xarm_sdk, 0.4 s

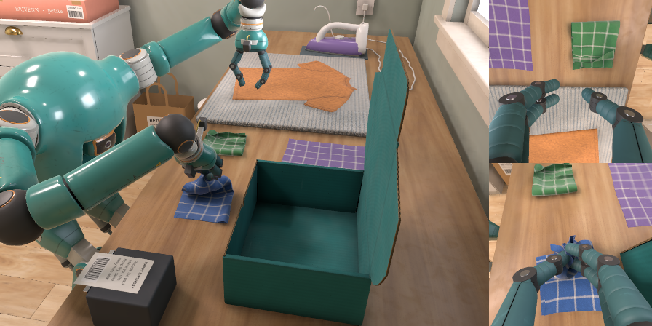R 522 -58 842, -11 65 -75, 98 19 2, 0, tips 0 -8 145, 12 1 146, -12 4 147. L 479 279 937, 1 -6 -100, -98 -20 0, 31, tips 0 25 146, 12 -23 146, -12 -23 147. Base. Camera 953 -783 1382, -36 77 -53, 91 42 0
right.set_servo_cartesian([522.0, -57.9, 841.5, 178.7, -41.0, 101.6])
right.set_gripper_position(0)
right.move_thumb(0.0, -7.8, 144.9)
right.move_index(11.5, 1.2, 146.3)
right.move_middle(-11.5, 4.0, 146.7)
left.set_servo_cartesian([479.2, 279.2, 936.7, 179.9, -3.6, -78.5])
left.set_gripper_position(207)
left.move_thumb(0.0, 24.6, 145.8)
left.move_index(11.5, -23.0, 146.5)
left.move_middle(-11.5, -23.4, 146.7)
base.move(0.0, 0.0, 0.0)

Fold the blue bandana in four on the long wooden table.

right.set_servo_cartesian([523.8, -64.4, 835.6, 178.5, -42.9, 101.8])
right.move_thumb(0.0, 21.4, 125.8)
right.move_index(11.5, -22.2, 131.9)
right.move_middle(-11.5, -19.1, 133.2)
left.set_servo_cartesian([479.1, 278.9, 936.9, 179.9, -3.6, -78.5])
left.set_gripper_position(205)
left.move_thumb(0.0, 24.8, 146.1)
left.move_index(11.5, -22.9, 146.3)
left.move_middle(-11.5, -23.7, 146.8)
base.move(-0.1, 0.0, 0.0)
